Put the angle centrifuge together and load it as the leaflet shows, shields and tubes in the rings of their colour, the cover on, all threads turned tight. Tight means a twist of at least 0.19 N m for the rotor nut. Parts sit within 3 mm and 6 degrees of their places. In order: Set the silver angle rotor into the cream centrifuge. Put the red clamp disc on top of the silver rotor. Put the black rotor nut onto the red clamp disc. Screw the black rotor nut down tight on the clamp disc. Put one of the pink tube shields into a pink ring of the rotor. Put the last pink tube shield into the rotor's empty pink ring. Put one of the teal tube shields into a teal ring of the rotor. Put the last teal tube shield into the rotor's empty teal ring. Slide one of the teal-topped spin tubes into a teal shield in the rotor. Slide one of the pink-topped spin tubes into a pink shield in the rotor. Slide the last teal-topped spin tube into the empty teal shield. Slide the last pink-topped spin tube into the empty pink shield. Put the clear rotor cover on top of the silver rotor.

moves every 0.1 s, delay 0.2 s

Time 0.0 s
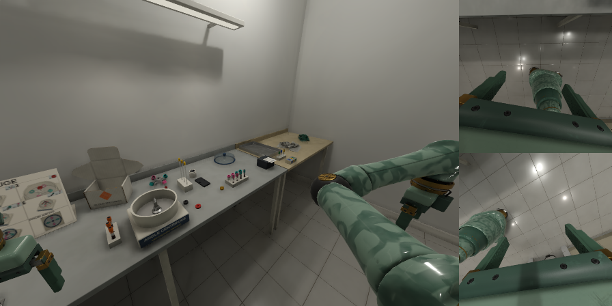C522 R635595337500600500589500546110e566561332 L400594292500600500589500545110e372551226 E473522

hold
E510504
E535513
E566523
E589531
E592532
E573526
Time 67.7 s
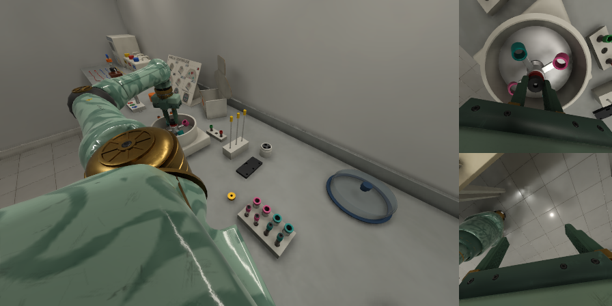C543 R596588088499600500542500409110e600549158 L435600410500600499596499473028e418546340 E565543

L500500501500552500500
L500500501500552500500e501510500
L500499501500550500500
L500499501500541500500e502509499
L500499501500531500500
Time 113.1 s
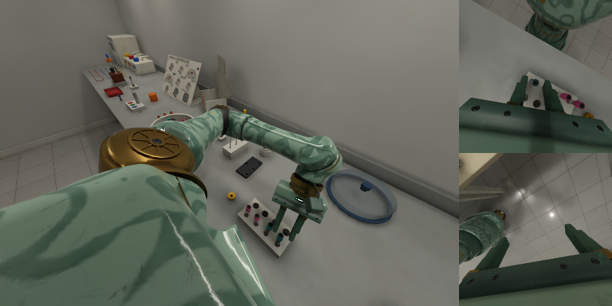C543 R596588088499600500542500409110e600549158 L535611288473586457415500553031e493566356 E565543

L500507500500501500481
hold
hold
hold
L499497500
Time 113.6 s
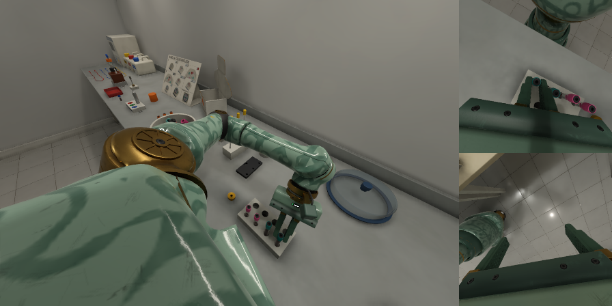C543 R596588088499600500542500409110e600549158 L536615288473586458416500553015e493568356 E565543

L499486500500500500495
L500474502501499500500
L502471508502493501500
L504473515502487502500
L507478524503480503500
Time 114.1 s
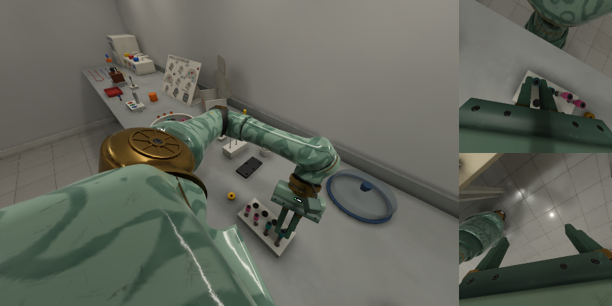C543 R596588088499600500542500409110e600549158 L536604291476587457412498547015e493563358 E565543

L509483532505473504500
L507485537506470505500
L502485539506470504500
L495486541506471504500
L488486542505471505500
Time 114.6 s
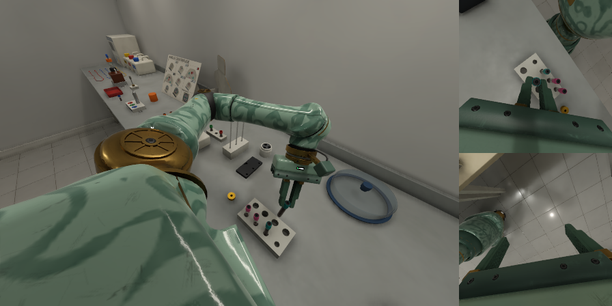C543 R596588088499600500542500409110e600549158 L539596307490590457401490503015e479552362 E565543

L485488537503470506500
L483490532501470506500
L481491531500470506500
L478491532500470506500
L475490534500470506500
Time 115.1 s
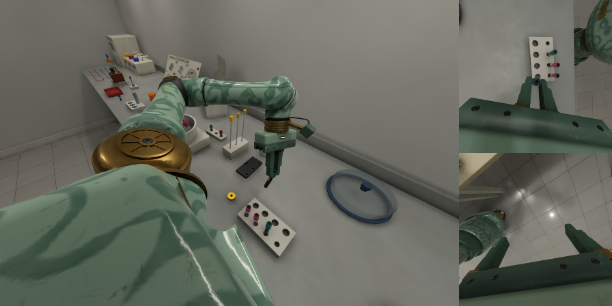C543 R596588088499600500542501409110e600549158 L532590327505591459417481448015e458544361 E565543

L472490534500471506500
L470490535500470506500
L469491536500470506500
L469492534500471506500e469491482
L469492534500470506500e473492482
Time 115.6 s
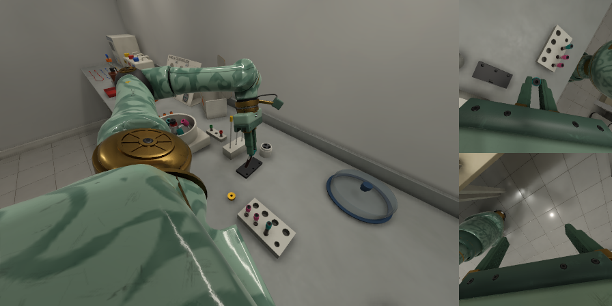C543 R596588088499600500542500409110e600549158 L517585346517592465460474412015e436537353 E565543

L468492534500470506500e476490482
L466493533500470506500e478490482
L465493533499470505500
L463493534498470504500
L462493534498470503500
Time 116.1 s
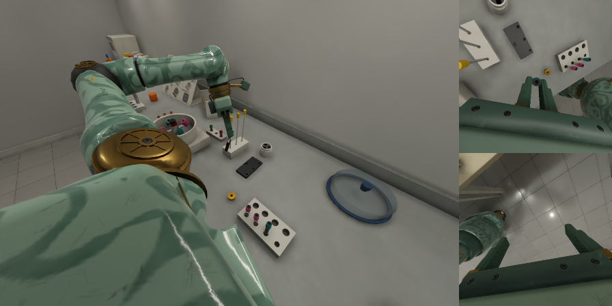C543 R596588088499600500542500409110e600549158 L499581365524594476517471406015e422532343 E565543

L462494533498470503500e487491484
L461494532498470504500e489492486
L461495530498470504500e492491488
L462496529498469503500e493491489
L463498527498470503500
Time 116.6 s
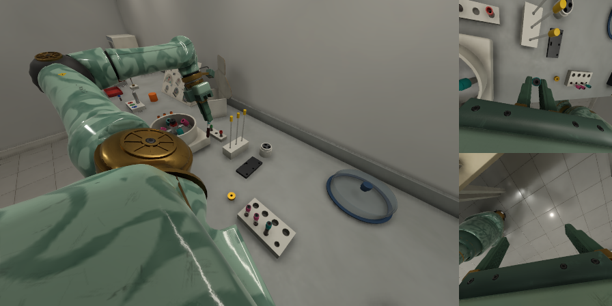C543 R596588088499600500542500409110e600549158 L476577384529595488571470437015e415526335 E565543

L466499525498470503500
L467500524498470503500
L465502524498470504500
L461504524497470506500
L462507521497470506500e504495503
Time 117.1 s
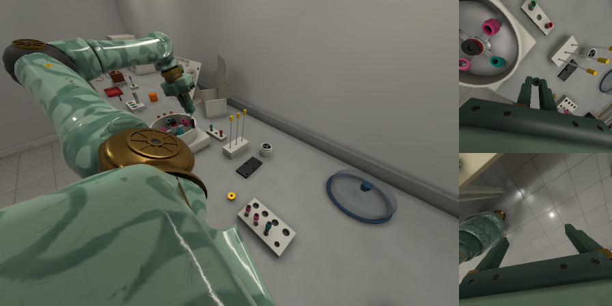C543 R596588088499600500542500409110e600549158 L459577397528596499594472482015e414521332 E565543

L465510518497470506500
L469512515497472507500
L473512512497474507500
L479510508498479505500
L485507506498485503500
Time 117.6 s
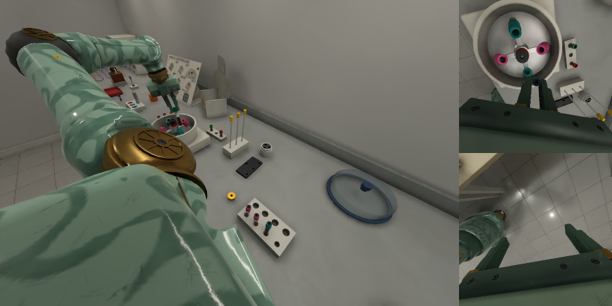C543 R596588088499600500542500409110e600549158 L440583406515599504592484536015e418518334 E565543

L492503503499492502500
hold
hold
hold
L501505498500500499500
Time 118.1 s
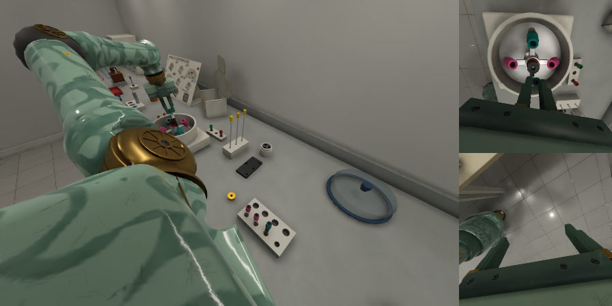C543 R596588088499600500542500409110e600549158 L436585408511599504586488549015e419517335 E565543

L504510495
L505512494
L505512494501499500500
L506514494501498500500
L507515493500498499500
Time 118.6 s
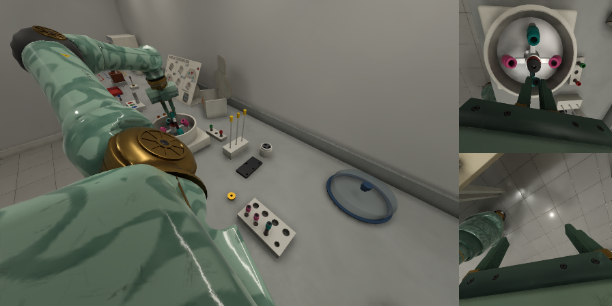C543 R596588088499600500542500409110e600549158 L439590406512599505586487550015e418518334 E565543

L507516493
L506515493500498500500
L505511495
L503507497
hold
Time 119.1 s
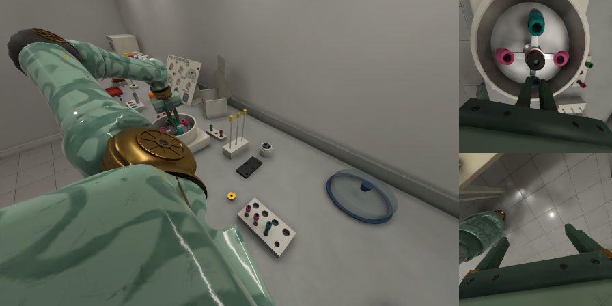C543 R596588088499600500542500409110e600549158 L442597403512599505584487553015e417518334 E565543

L500501499
hold
hold
L500499500500500500512
hold
hold
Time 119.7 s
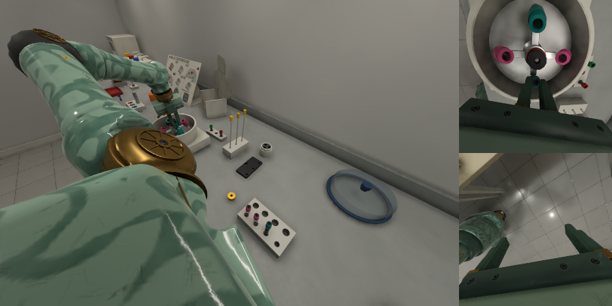C543 R596588088499600500542500409110e600549158 L442598402512599505584487553027e417518334 E565543

hold
L499498501
L496488504
L494478507500502500500e500499499
L501481499500511500500e497501497
L512490488499522500500
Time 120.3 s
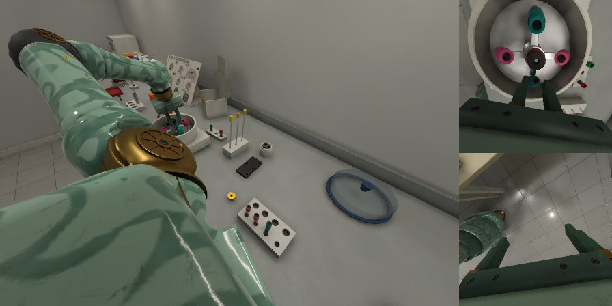C543 R596588088499600500542500409110e600549158 L441595403512599505584487552027e417518334 E565543

L519495482499528500500
L522498478500531500500
L524499477500531500500
L524499476499531500500
L524499474499531500500e496505498
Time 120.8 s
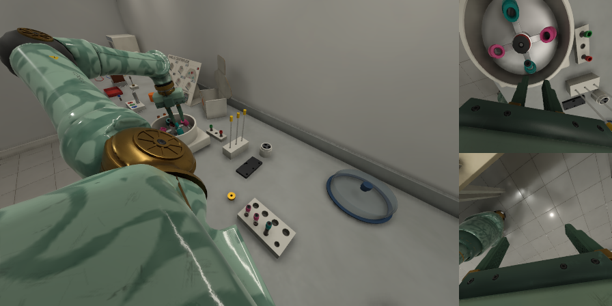C543 R596588088499600500542500409110e600549158 L449591395513599499599487510027e415518331 E565543

L525499473499531500500e496507498
L524500474498531498500
L523501475497530497500
L523501475497530497500
L523500474497530497500
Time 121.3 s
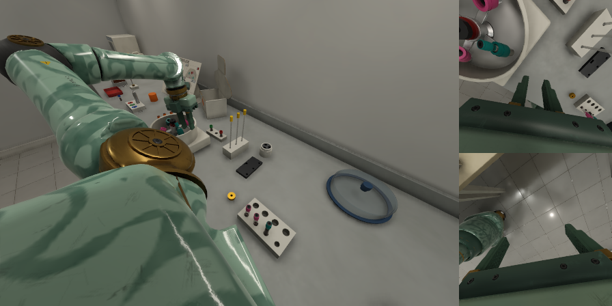C543 R596588088499600500542500409110e600549158 L462590382511599491587486453027e413521330 E565543

L523500473497531496500e500511505
L524501472498531496500
L524502471498530497500
L525503471497530497500
L525504470497531496500
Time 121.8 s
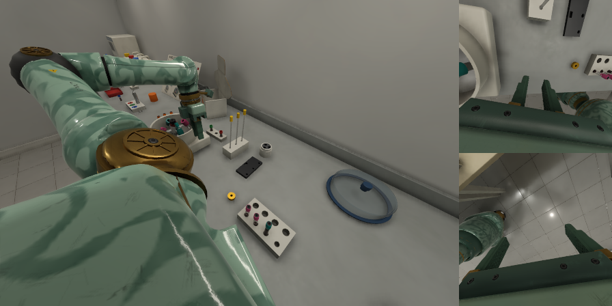C543 R596588088499600500542500409110e600549158 L475591367509598481546479414027e415526334 E565543

L524504470497531496500e510512514
L524504469496530495500e511514515
L525505468495529493500
L525506468495529493500
L525506467495530493500
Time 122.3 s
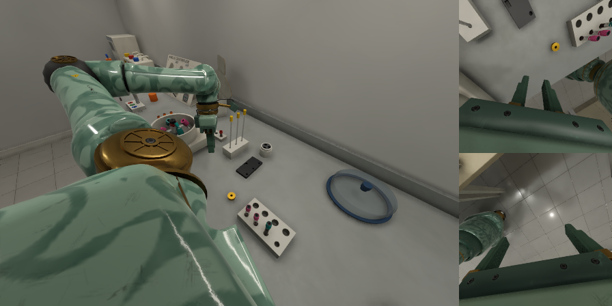C543 R596588088499600500542500409110e600549158 L489593350503596472489473404027e420531341 E565543

L525507467495529492500
L525508468495529492503
L524507469496530492500
L522507470496530493500
L520507471495529493500
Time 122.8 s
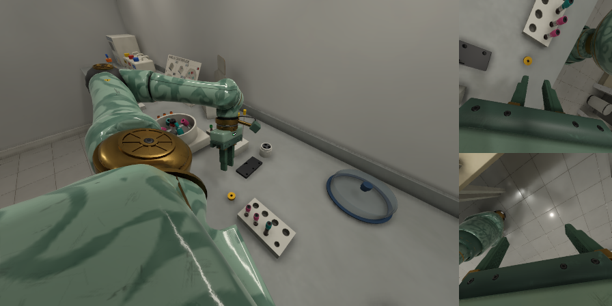C543 R596588088499600500542500409110e600549158 L504597331497593463432471433030e434537352 E565543

L519506472495529492500
L520506472494529491500
L520507471493528490500
L518507472493528490500
L515506475493528490500e531509507
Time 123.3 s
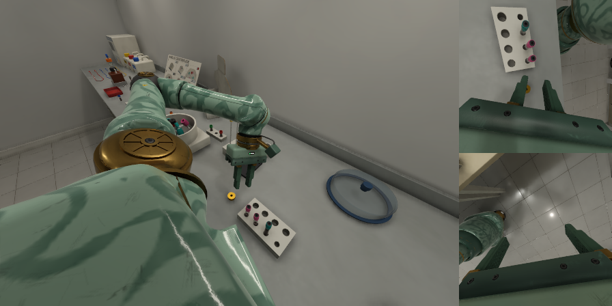C543 R596588088499600500542500409110e600549158 L514601317489590459405478477030e452544360 E565543

L513505478493527490500
L512504481493525490500
L509504485494520492500
L506503490496514495500
L502501494498507497500
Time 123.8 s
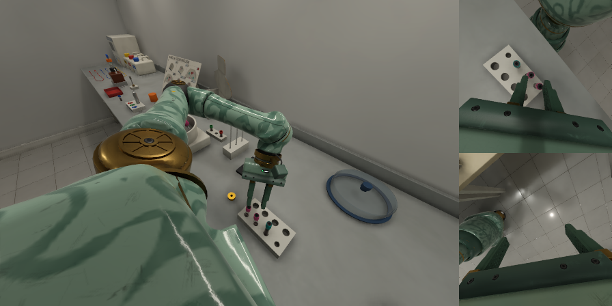C543 R596588088499600500542500409110e600549158 L521605304483587454404496529030e467550362 E565543

hold
hold
hold
L498509501
L496519501
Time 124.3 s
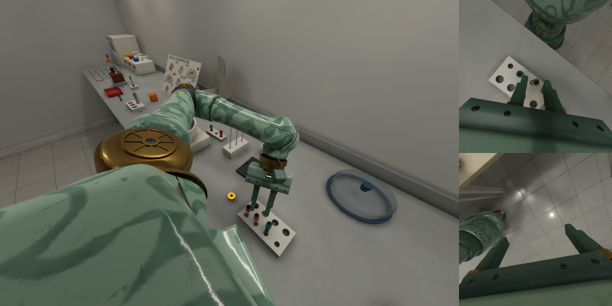C543 R596588088499600500542500409110e600549158 L522605302482587454407500538030e469551362 E565543

L497521501501500501500
L499517501
L500511500
L500506500500500500482
hold
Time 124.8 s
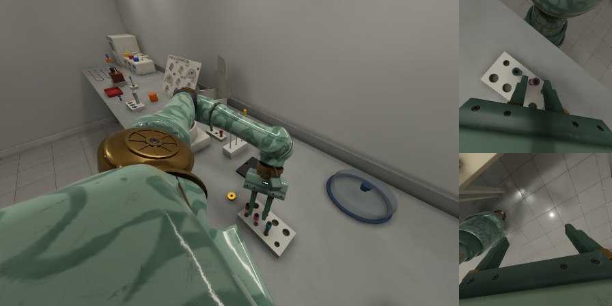C543 R596588088499600500542500409110e600549158 L521614303481587454407499537030e469554362 E565543

hold
L499500500500499500495
L499498500
L499486500
L500473502501500499500
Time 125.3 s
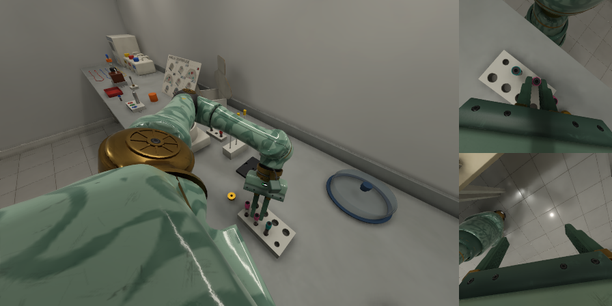C543 R596588088499600500542500409110e600549158 L521614303481587454407499537015e469554362 E565543

L501469514504500494500
L500472529507499489500
L494477543509497486500
L486482551509497485500
L478484552508498488500
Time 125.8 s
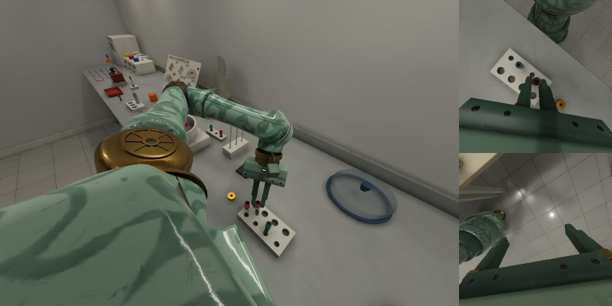C543 R596588088499600500542500409110e600549158 L521601311492591460407508536015e456545361 E565543

L471486550506500492500e446484476
L467487548504500494500e453488473
L464487546504500495500
L462488545504500495500
L462488544503500495500
